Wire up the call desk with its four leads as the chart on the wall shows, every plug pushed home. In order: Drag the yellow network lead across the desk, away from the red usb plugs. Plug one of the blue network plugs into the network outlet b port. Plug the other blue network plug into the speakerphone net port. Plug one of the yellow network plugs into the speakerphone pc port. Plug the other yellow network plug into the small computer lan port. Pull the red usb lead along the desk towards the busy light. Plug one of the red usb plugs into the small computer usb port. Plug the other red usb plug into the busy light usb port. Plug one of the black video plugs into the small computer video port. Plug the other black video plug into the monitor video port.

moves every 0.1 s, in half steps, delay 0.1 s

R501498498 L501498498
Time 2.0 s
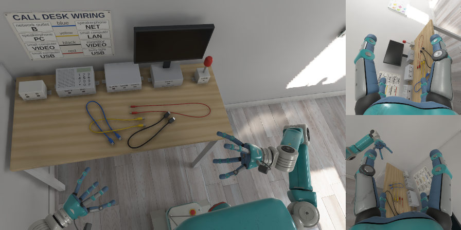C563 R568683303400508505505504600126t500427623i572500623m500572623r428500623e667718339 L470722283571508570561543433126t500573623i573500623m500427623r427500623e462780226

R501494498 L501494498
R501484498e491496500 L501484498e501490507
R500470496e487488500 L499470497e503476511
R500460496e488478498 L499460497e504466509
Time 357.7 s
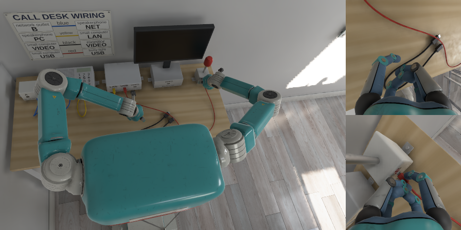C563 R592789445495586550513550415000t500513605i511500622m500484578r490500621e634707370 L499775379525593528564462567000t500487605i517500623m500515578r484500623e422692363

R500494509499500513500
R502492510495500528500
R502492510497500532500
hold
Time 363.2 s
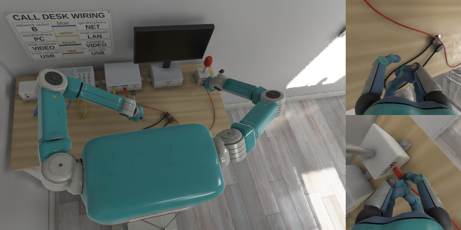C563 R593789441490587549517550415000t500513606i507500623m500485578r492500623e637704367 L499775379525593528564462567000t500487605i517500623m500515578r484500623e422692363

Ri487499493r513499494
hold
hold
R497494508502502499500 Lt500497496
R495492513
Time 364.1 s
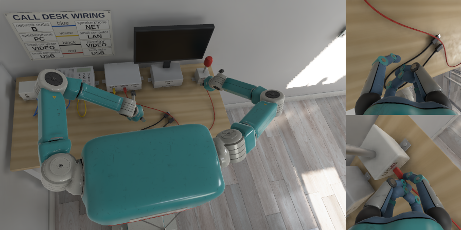C563 R593789441491587548517549415000t500513605i507500624m500485578r493500624e636704368 L499775379525592528564462567000t500487604i517500623m500515578r484500623e422692363

hold
hold
R491490524
R490488528
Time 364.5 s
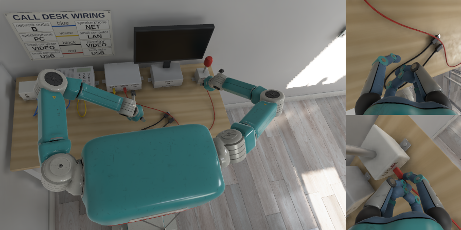C563 R593789441491587548517549414000t500513606i507500624m500484578r493500624e636704368 L499775379525592528564462567000t500487605i517500623m500515578r484500623e422692363

hold
R490490528 Lt500497497
hold
Lt500497497
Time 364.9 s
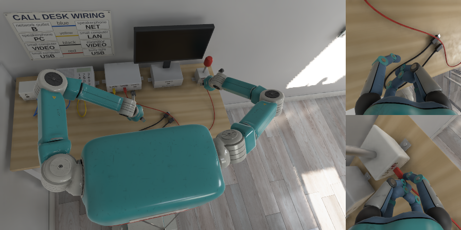C563 R593789442491588547517548414000t500513606i507500623m500485578r493500623e636704369 L499775379525592528564462567000t500487605i517500623m500515578r484500623e422692363

R492490526
R493492518
R496496511
R499498503
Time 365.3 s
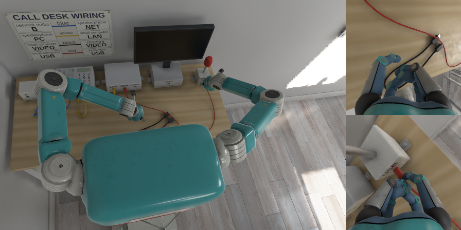C563 R593789441491587548517549414000t500513605i508500623m500485578r493500624e636704368 L499775379525592528564462567000t500487605i517500623m500515578r484500623e422692363

R500500496
R500500496
hold
hold
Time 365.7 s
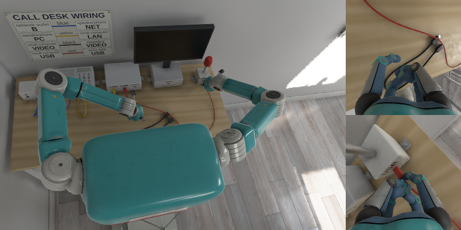C563 R593789441490586549517550415000t500513605i508500624m500485578r493500624e637704367 L499775380525593528564462567000t500487605i517500623m500515578r484500623e422692363

Ri502500498r498500499
Ri511500500r489500500
hold
Ri511500499r489500499
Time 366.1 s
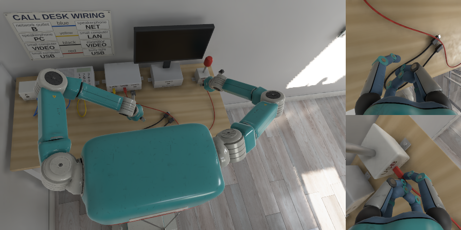C563 R593789441490586549517550415000t500513606i512500623m500485578r489500623e637704367 L499775379525593528564462567000t500487605i517500623m500515578r484500623e422692363

Rt500503496i510500500r490500500
Ri505500500r494500500 Lt500497497
hold
Rt500503497r499500500
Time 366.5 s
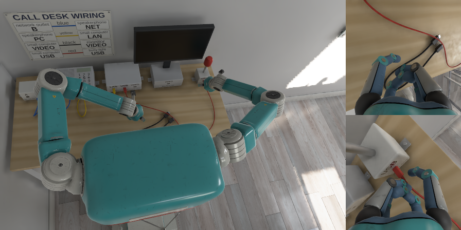C563 R593789441490586549517550415000t500513604i522500623m500485578r478500623e637704367 L499775379525593528564462567000t500487605i517500623m500515578r484500623e422692363

hold
Lt500497498
Rt500503498
hold
R501494497 L504498498
R501480493 L522500499500498500500
R502462484 L542504501498496501500
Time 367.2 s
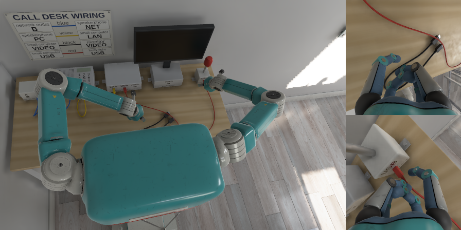C563 R593789441490586549517550415000t500513605i522500623m500484578r478500623e637704367 L500775380525593528564462567000t500487606i517500623m500516578r484500623e422692363

R493452470496506500500 L562512501498494501500
R482450460491512500500t500503497 L576518504500492500500
R470452452488518499500 L580516504500492500500t500497496
R463460444487524499500 L582514503499492498500
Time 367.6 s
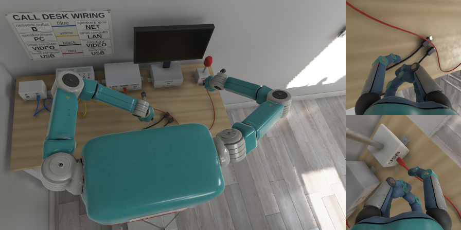C563 R590779434494588546512547412000t500513606i522500623m500484578r478500623e640699365 L514779380524593528560463571000t500487605i517500623m500515578r484500623e434696365

R459472437488526499500e493490510 L580520502499492498500
R458482433491526500500e487496515 L573528503500492500500
R457490432494528501500e488512512 L555530502t500497498
R454492430498528501500e486522513 L538530501502496499500
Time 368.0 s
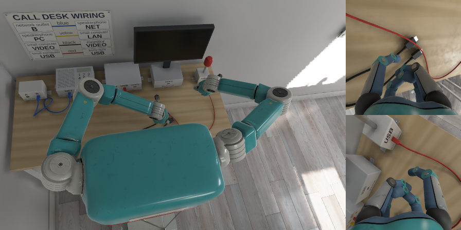C563 R582774420503592540494540408000t500513605i522500623m500484578r478500623e639696366 L531784381522593529556463574000t500487604i517500623m500515578r484500623e451703364

R454492429500528500500e479526518 L518518501
R454494430500528500500e475526522 Lt500497498
R458500433498528501500
R460506439498526501500
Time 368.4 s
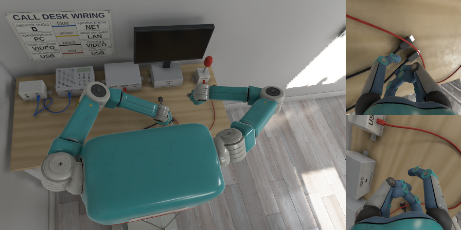C563 R572773405511592538475539411000t500513606i522500623m500484578r478500623e635702370 L534788382522593530555463575000t500487605i517500623m500515578r484500623e457707363

R468510451498520501500
R478510464498514501500
R489504481498508501500
R497498493
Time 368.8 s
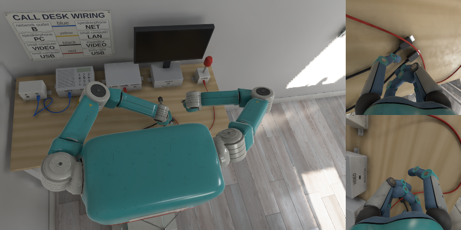C563 R566775396515592535463538415000t500513605i522500623m500484578r478500623e629709374 L534788382522593530555463575000t500487606i517500623m500515578r484500623e457707363

Lt500497496
hold
Lt500501502i506500500r497500500
Lt500515514
Lt500524514i506500500r497500500
